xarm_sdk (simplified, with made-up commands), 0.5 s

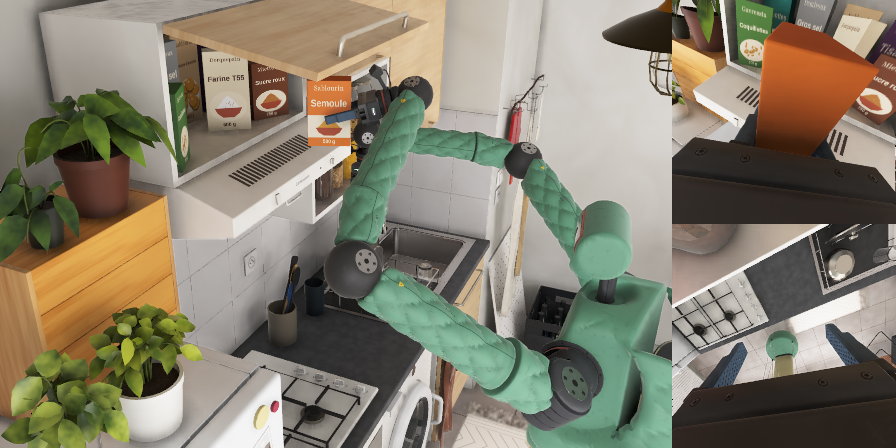R 909 -244 630, 0 0 -100, 0 -100 0, 110. L 726 195 1035, 80 54 -25, 56 -83 -1, 50. Camera -253 1513 1524, 53 -73 -43, -81 -59 0
right.set_servo_cartesian([908.8, -244.1, 629.6, -180.0, 0.1, -0.1])
right.set_gripper_position(850)
left.set_servo_cartesian([725.9, 194.5, 1035.2, -178.8, -75.3, 33.0])
left.set_gripper_position(388)

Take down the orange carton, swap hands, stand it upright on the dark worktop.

right.set_servo_cartesian([909.1, -243.9, 629.5, -180.0, 0.0, -0.1])
left.set_servo_cartesian([668.5, 128.8, 953.2, -179.1, -75.4, 29.6])
left.set_gripper_position(366)
